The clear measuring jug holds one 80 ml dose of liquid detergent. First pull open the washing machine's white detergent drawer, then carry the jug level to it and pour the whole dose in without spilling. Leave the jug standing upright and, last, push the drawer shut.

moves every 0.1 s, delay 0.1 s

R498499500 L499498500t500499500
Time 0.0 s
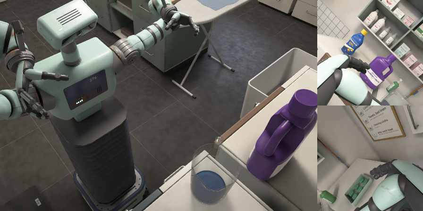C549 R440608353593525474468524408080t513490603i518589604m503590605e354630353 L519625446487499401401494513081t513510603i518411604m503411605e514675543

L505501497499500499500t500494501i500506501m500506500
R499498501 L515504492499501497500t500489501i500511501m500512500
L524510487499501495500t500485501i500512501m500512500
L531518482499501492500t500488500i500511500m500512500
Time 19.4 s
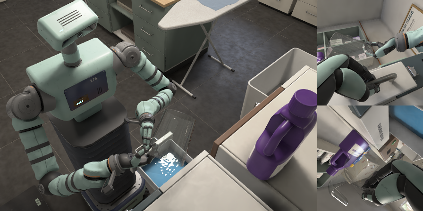C549 R495661351552415510580553530000t509534604i518541604m505546605e398732357 L487705379499532405473591531000t513466603i517460604m505464601e510742490

hold
hold
R500496508494501501500t510536477m499488493
R500494513487501502500
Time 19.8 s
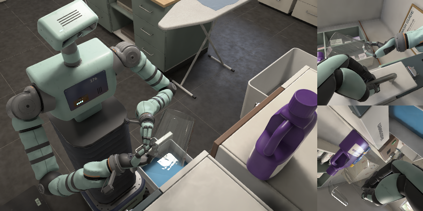C549 R495661351552416511580553529000t509534604i517541604m505546605e398731356 L487705379499532405473591531000t513466603i517460604m505464601e510742490

R500493515484502503500
R501493516482502503500e499486488
R501495517482501503500
R501495518482501503500t510536477m497487493
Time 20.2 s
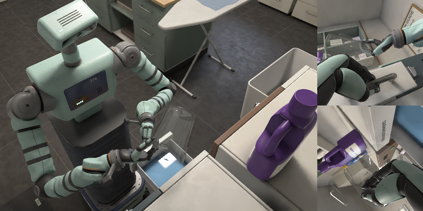C549 R496660358556423530577562513000t510534604i518541604m507545605e397725351 L487705379499532405473591531000t513466603i517460604m505464601e510742490

R501496517482501503500
R501497517482501503500
R501498517481501502500t511537476i498478486m500490494
R501499517481500502500m501492496
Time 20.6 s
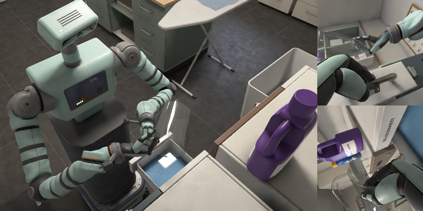C549 R497660365560437549575566493000t511533604i517542605m503544604e396717345 L487705379499532405473591531000t513466603i517460604m505464601e510742490

R500498517482500503500
R500495516482501503500
R500489516482501502500m500491495
R500484516482500502500
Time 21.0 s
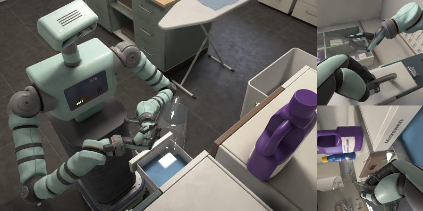C549 R498661371563453562572565476000t512534604i518543605m504545605e395711341 L487705379499532405473591531000t513466603i517460604m505464601e510742490

R501481514482500503500
R502479509482500503500
R506475498482502502500
R510472487482503502500
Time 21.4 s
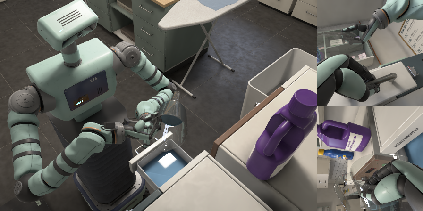C549 R499653375565477573569558457000t513534604i518543605m503544604e398691337 L487705379499532405473591531000t513466603i517460604m505464601e510742490

R512471481482504502500
R513474479482504502500
R514478478482504503500
R514481477482504503500
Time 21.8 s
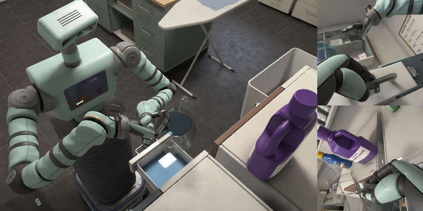C549 R505644367568497573565547441000t513534604i518543605m503544604e401678337 L487705379499532405473591531000t513466603i517460604m505464601e510742490

R514484476482504503500t507536476i498476485m500493496
R515487476482504503500
R515490476482504503500
R515493476482505503500i498475485m501494498
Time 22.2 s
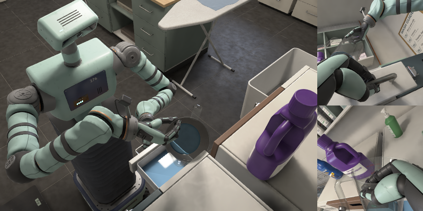C549 R512638356571520567560532427000t514534604i517544605m502543604e405664340 L487705379499532405473591531000t513466603i517460604m505464601e510742490

R515496477482505504500
R514498479482504504500
R513500480482504504500t505535477i498474484m501494496
R513502482482504505500
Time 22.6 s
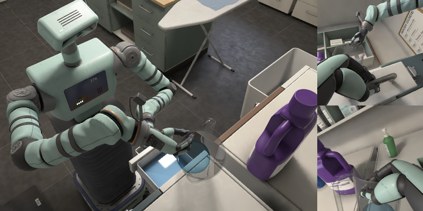C549 R520638343573543553554512417000t515535604i517545605m502543605e412654346 L488705379499532405473591531000t513466603i517460604m505464601e510742490

R512504485483504505500
R510505487483505505500
R508507487486506504500
R505509488490506503500
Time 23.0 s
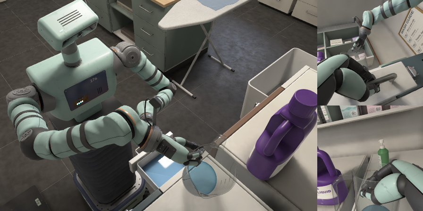C549 R525641334572560535548494413000t515535604i517545605m502543604e417651351 L488705379499532405473591531000t513466603i517460604m505464601e510742490

R502512494t504534478
R499514499498502500500
R498513502e500512495 L499496503
R498512502e501512496 Le506495500
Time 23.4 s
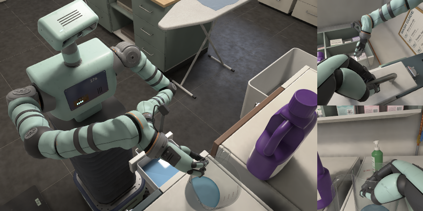C549 R527647331572564528544489411000t514535604i517545605m502544604e417654350 L487705379499532405473591531000t513466603i517460604m505464601e510742490

Re502508498
R498500503t504534479m502491496
hold
hold
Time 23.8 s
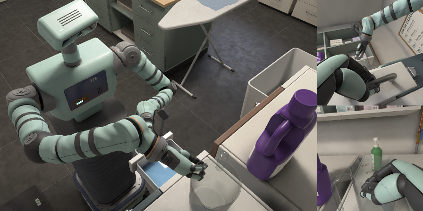C549 R527650331572564527544489411000t513535604i518544605m503545605e417655349 L487705380499532405473591531000t513466603i517460604m505464601e510742490

R499499502500500500500t503527485i498480489m501493496
Rt501510496i499493497m500498499
Rt500499500i500501500m499501500
Rt500499500i500501500m499502500
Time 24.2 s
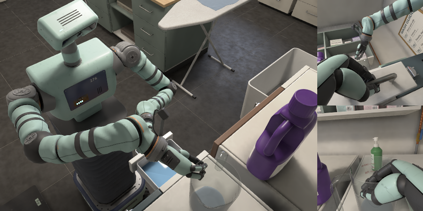C549 R527650331572564527544489411000t513534604i517545605m504545605e417655349 L487705380499532405473591531000t513466603i517461604m505464601e510742490

Rt500499500i500502500
Rt500499500i500502500m500502500
Rt500495500i500506500m500506500
Rt500488500i500511500m500513500
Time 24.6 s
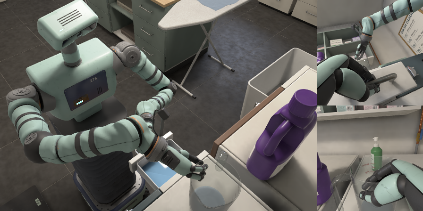C549 R527650331572564527544489411004t513532604i518548605m503548605e417655349 L487705380499532405473591531000t513466603i517461604m505464601e510742490

Ri500510500m500515500
Rm501512499
Rm501503500
Rm500497500
